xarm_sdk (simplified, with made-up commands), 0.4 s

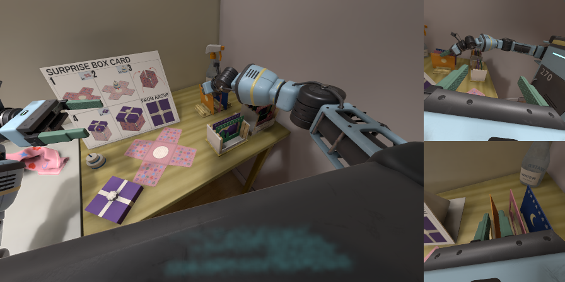R 759 -155 130, 77 25 -58, 31 -95 -1, 20. L 425 200 296, 1 -100 -7, -100 -1 7, 110. Base. Camera 100 -19 516, 63 -16 -76, -25 -97 0
right.set_servo_cartesian([759.1, -155.5, 129.8, -179.5, -54.2, 17.5])
right.set_gripper_position(153)
left.set_servo_cartesian([425.0, 199.5, 295.6, 136.7, -84.5, -46.1])
left.set_gripper_position(850)
base.move(0.0, 0.0, 0.0)

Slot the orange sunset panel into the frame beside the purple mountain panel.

right.set_servo_cartesian([760.2, -154.9, 125.1, -179.6, -54.4, 17.6])
left.set_servo_cartesian([424.7, 199.4, 296.0, 137.1, -84.5, -46.4])
base.move(0.1, -0.1, 0.0)
